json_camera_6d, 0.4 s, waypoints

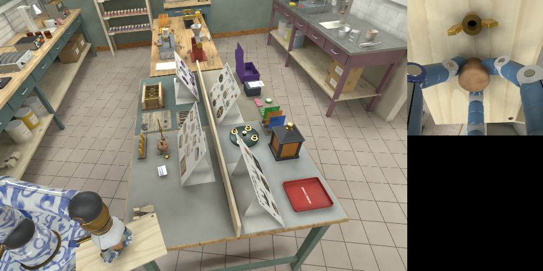R -266 352 734, 7 71 70, 13 -70 70, 15, tips 0 -19 145, 13 9 145, -10 7 145. Base. Camera 1095, -6 -72 -70
{"arm": {"position": [-0.266, 0.352, 0.734], "rotation": [-0.989, -0.044, 0.142, 0.132, -0.702, 0.700], "gripper": 0.015, "thumb": [0.000, -0.019, 0.145], "index": [0.013, 0.009, 0.145], "middle": [-0.010, 0.007, 0.145]}, "base": [0.000, 0.000, 0.000]}

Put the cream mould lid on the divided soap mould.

{"arm": {"position": [-0.267, 0.350, 0.734], "rotation": [-0.989, -0.044, 0.143, 0.132, -0.701, 0.701], "gripper": 0.000, "thumb": [0.001, 0.003, 0.133], "index": [-0.015, -0.009, 0.123], "middle": [0.014, -0.006, 0.129]}, "base": [0.005, 0.038, 0.000]}
